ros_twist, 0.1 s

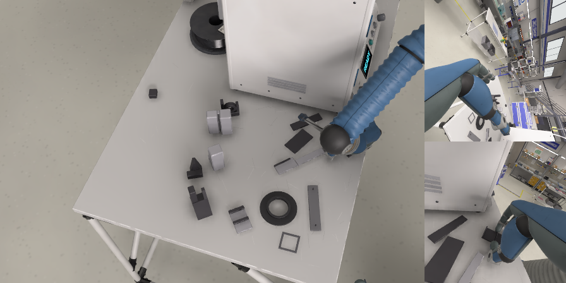R 635 -347 1005, 10 -10 -99, -57 -82 2, 21, tips 30 40 176, 31 105 178, 11 70 103, -19 67 92. L 615 261 1322, 59 -81 3, -75 -53 40, 154, tips 26 17 196, 37 -167 199, 7 -168 200, -22 -169 194. Camera 669 531 2386, 24 -48 -85, -94 -32 -9

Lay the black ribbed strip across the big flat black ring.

right_twist: {linear: {x: 0.006, y: 0.016, z: 0.091}, angular: {x: 0.00, y: -0.01, z: 0.13}}
right_gripper: {position: 0.007}
right_thumb: {thumb_x: 0.005, thumb_y: -0.018, thumb_z: 0.008}
right_index: {index_x: -0.004, index_y: 0.021, index_z: 0.008}
right_middle: {middle_x: 0.000, middle_y: 0.000, middle_z: 0.000}
right_ring: {ring_x: 0.000, ring_y: 0.000, ring_z: 0.000}
left_twist: {linear: {x: 0.000, y: 0.000, z: 0.000}, angular: {x: 0.00, y: 0.00, z: 0.00}}
left_gripper: {position: 0.154}
left_thumb: {thumb_x: 0.000, thumb_y: 0.000, thumb_z: 0.000}
left_index: {index_x: 0.000, index_y: 0.000, index_z: 0.000}
left_middle: {middle_x: 0.000, middle_y: 0.000, middle_z: 0.000}
left_ring: {ring_x: 0.000, ring_y: 0.000, ring_z: 0.000}
